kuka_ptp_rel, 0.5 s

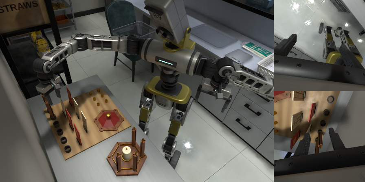R joints 96 62 -90 73 -88 96 -80, 492 -439 263, 0 0 -100, 100 2 0, 48. L joints 109 81 -69 143 125 -110 69, 220 271 354, 0 0 -100, 0 -100 0, 110. Torso joints 470. Base. Camera 925 259 1010, -65 -33 -69, -48 88 3

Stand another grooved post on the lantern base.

R: PTP_REL {A1 -5.94, A2 2.83, A3 -0.24, A4 -15.86, A5 -0.85, A6 -5.72, A7 -32.29}
L: PTP_REL {A1 -0.01, A2 0.05, A3 -0.01, A4 -0.01, A5 -0.02, A6 0.00, A7 -0.06}
